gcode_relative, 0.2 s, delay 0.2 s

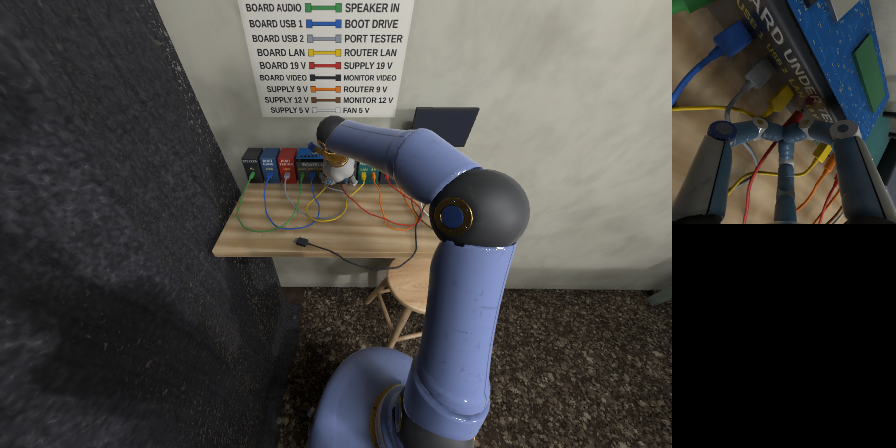R 641 134 42, 58 -8 -81, 29 -91 30, 0, tips 0 -9 133, 7 3 130, -6 6 134. Base. Head 0 44. Camera 22 151 440, 72 0 -69, 0 -100 0

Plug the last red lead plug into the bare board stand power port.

G91 G1 X4.1 Y0.1 Z-0.3 A0.0 B-1.5 C0.0 S0.0
M100 (thumb) 0.0 2.4 -1.4
M100 (index) -1.8 -0.8 -2.0
M100 (middle) 2.2 -1.3 -2.5
